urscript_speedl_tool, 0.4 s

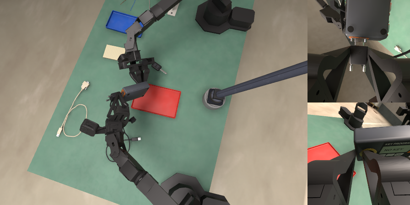R -48 721 247, 19 39 -90, -75 -53 -39, 10. L -132 643 178, -14 28 95, -40 86 -31, 30. Camera 903, 0 97 24, 100 0 0

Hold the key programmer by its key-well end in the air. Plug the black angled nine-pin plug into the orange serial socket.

speedl(in_tool([0.002, 0.004, -0.003, 0.00, 0.00, 0.00]), a=5) # right
rq_move(253) # right
speedl(in_tool([-0.004, -0.001, 0.002, 0.01, -0.03, -0.01]), a=5) # left
rq_move(178) # left
